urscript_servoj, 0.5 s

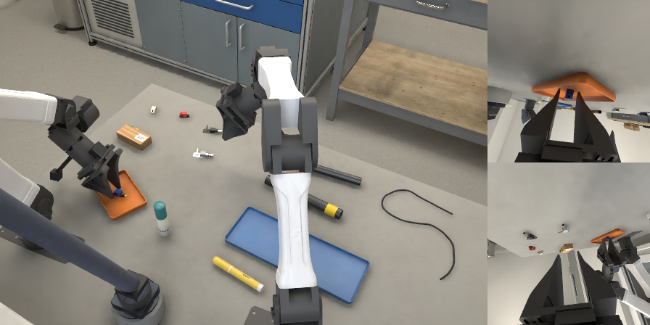R joints 27 45 55 68 43 -71, 450 11 92, -21 72 -66, -97 -25 4, 30. L joints -1 -18 148 49 46 -87, 230 218 18, 4 -69 -72, 100 7 -1, 30. Camera -314 -360 851, 64 28 -71, 39 -92 0
servoj([0.4777, 0.7798, 0.9608, 1.1876, 0.7447, -1.2353]) # right
rq_move(152) # right
servoj([-0.0239, -0.3195, 2.5843, 0.8469, 0.8069, -1.5121]) # left
rq_move(153) # left

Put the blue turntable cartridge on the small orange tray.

servoj([-0.1451, -0.3675, 2.3550, 1.2495, 0.8113, -1.6866]) # left
rq_move(154) # left
